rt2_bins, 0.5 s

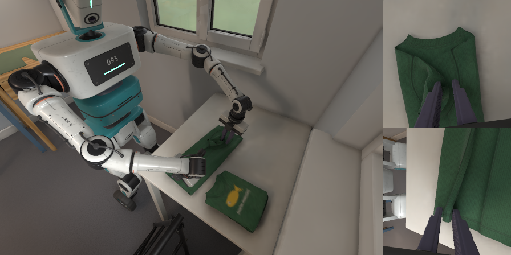R 436 -83 789, -56 12 -82, 80 -15 -58, 20. L 564 217 798, -16 3 -99, 97 -19 -17, 21. Base. Camera 737 -383 1507, -38 59 -72, 85 53 -1

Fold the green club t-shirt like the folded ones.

0 146 125 139 128 128 128 205 141 125 141 126 114 128 204 128 128 128
